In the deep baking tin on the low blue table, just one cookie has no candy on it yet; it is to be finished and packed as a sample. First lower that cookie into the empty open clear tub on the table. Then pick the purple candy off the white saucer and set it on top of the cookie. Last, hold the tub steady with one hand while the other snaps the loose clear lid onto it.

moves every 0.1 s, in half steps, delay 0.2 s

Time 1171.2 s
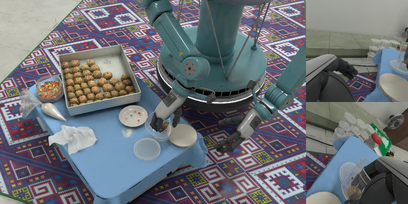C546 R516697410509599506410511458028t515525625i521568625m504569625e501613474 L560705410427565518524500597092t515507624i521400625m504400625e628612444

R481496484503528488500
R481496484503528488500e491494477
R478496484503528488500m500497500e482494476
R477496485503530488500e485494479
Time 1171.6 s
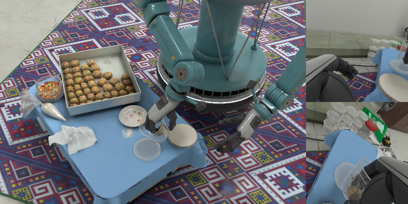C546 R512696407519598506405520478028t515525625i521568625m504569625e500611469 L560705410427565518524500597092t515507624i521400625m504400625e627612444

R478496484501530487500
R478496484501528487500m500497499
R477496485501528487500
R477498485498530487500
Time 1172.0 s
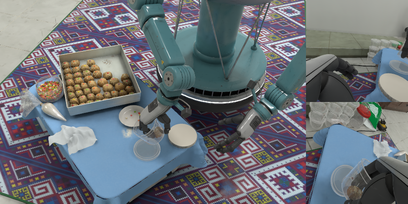C546 R508695404529596502404529499028t515525625i521568625m504569626e497610466 L560705410427565518524500597092t515507624i521400625m504400625e628612444

R477498485498530487500
R477498485498530487500
R477498485496530488500
R475498486495530486500
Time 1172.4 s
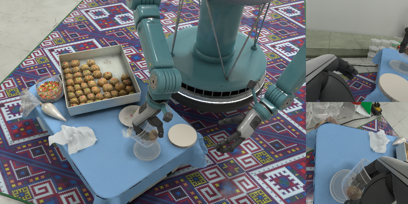C546 R504695400538592493410539519028t515525625i521568625m504569626e495609463 L560705410427565518524500597092t515507624i521400625m504400625e628612444

R473498487495530486500
R473498487495528486500
R476498488493530488500
R475498489492530489500
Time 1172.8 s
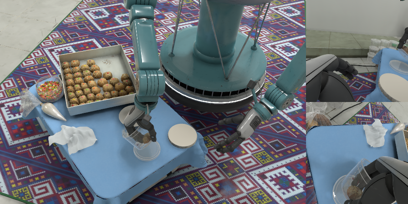C546 R499694397545587481420548536028t515525625i521568625m504569626e493609463 L560705410427565518524500597092t515507624i521400625m504400625e628612444

R475500489492530489500
R475500489492530489500
R475500489492530489500
R473500490490530490500
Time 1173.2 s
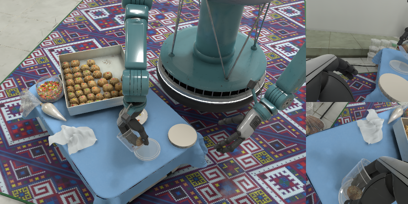C546 R493694393546582466435557550028t515525625i521568625m504569626e491609463 L560705410427565518524500597092t515507624i521400625m504400625e628612444

R473500490489530491500i500497500
R473500490487532489500e487502512
R473500490487532489500
R472500493487530492500
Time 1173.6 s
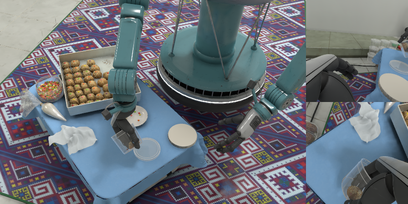C546 R488693391543575450452566558028t515525625i521568626m504569626e489610465 L560705410427565518524500597092t515507624i521400625m504400625e627612444

R475500493487530492500m500496499
R475500493487532492500
R475500493485532493500
R474502494485532496500
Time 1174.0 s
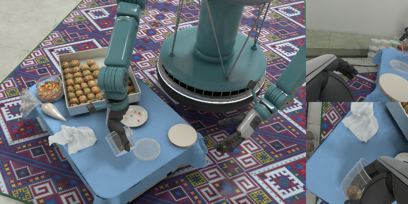C546 R482693388535567434470574560028t515525625i521568626m504569626e489610468 L560705410426565518524500597092t515507624i521400625m504400625e627612444

R474502494485532496500
R475502493485530496500
R478502497483530497500
R478502497483532497500
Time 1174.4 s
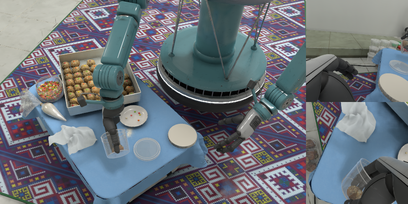C546 R475693386520558421487581556028t515525625i521568626m504569626e490611471 L560705410426565518524500597092t515507624i521400625m504400625e627612444

R478502497484532499500
R478504497486532501500
R480504497486530501500
R482504496486528501500e505502504
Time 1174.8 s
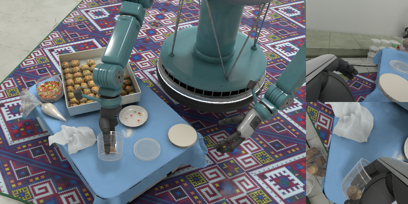C546 R470693385501548412500588548028t515525625i521568626m504569626e494612473 L560705410427565518524500597092t515507624i521400625m504400625e627612444

R483504497487524502500i500496499e498500504
R486506498490520503500e502500499
R489506498491518501500e508498494
R489506498492516503500e509498491
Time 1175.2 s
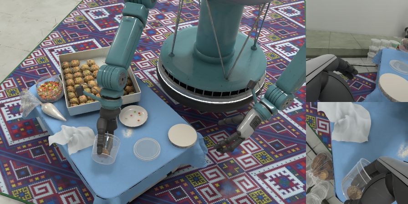C546 R465694384483539409507592538028t515525625i521568626m504569626e495612473 L561705410427565518524500597092t515507624i521400625m504400625e627612444

R492504499492514503500
R494506499496510501500
R497508500498506501500
R499510498498504501500
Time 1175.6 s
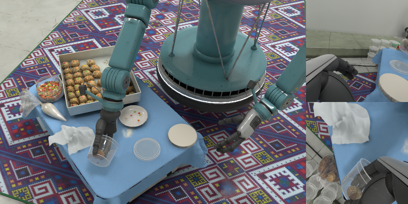C546 R463695384473533410510594532028t515525625i521568626m504569626e496612471 L560705410427565518524500597092t515507624i521400625m504400625e627612444

R500506500
hold
hold
hold
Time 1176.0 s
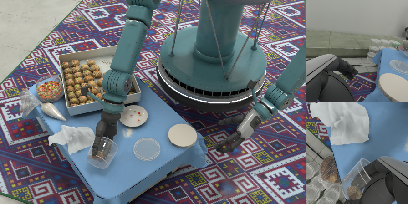C546 R462696384470532410510595531028t515525625i521568626m504569626e497611470 L560705410427565518524500597092t515507624i521400625m504400625e627612444

hold
hold
hold
hold
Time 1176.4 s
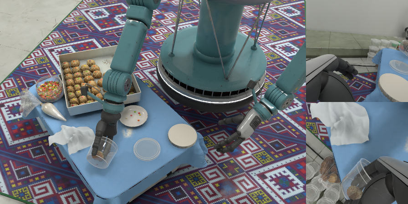C546 R462696384471532410510595531028t515525625i521568626m504569626e497611470 L560705410426565518524500597092t515507624i521400625m504400625e627612444

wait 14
R498502501
R498502501497500502500
R500502503494500502500
R502502503494500502500
R501502504494500502500
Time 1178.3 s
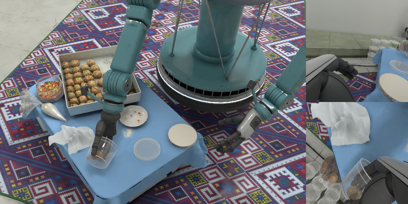C546 R462696384470530409509595529028t515525625i521568626m504569626e496611470 L560705410426565518524500597092t515507624i521400625m504400625e627612444

R502502503494500502500
R501502504492500503500
R501500504492500503500
R502500506494500502500
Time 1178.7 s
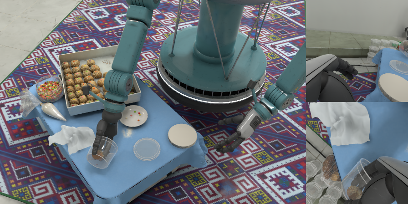C546 R463696385470525408507597524028t515525625i521568626m504569626e497612471 L560705410427565518524500597092t515507624i521400625m504400625e627612444

R502500503494500502500
R502498503494500502500
R501498504494500502500
R501498504492500503500
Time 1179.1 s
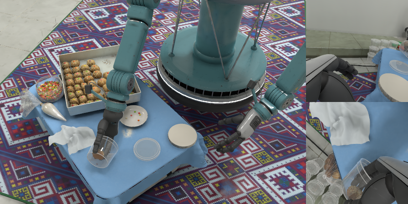C546 R463696386469521407506598520028t515525625i521568626m504569626e497612472 L560705410427565518524500597092t515507624i521400625m504400625e627612444

R501500504494500502500
R501498504494500502500
R500498503494500502500
R501498502494500502500
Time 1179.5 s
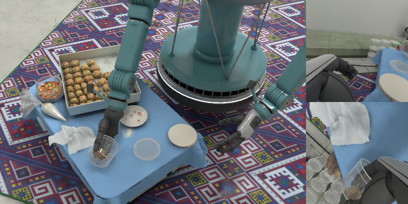C546 R463696387469516406504599515028t515525625i521568626m504569626e497613474 L560705410427565518524500597092t515507624i521400625m504400625e627612444

R501498502494500502500
R501500504496500501500
R501500504496500501500
R502498503497500502500
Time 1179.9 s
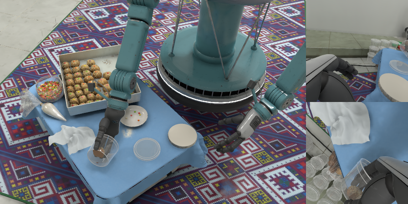C546 R463695387469511406503599511028t515525625i521568626m504569626e496613475 L560705410427565518524500597092t515507624i521400625m504400625e627612444

R501498502495500504500
R501498502
R500500503496500501500
R501500502496500501500
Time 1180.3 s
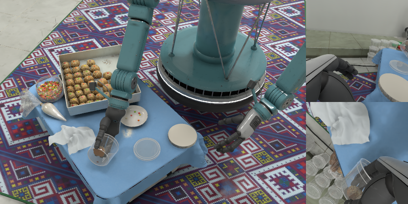C546 R463695388469508405501600508028t515525625i521568626m504569626e497613475 L560705410427565518524500597092t515507624i521400625m504400625e627612444

R501500502
R501498502498500501500
R501498502496500501500
R501500502
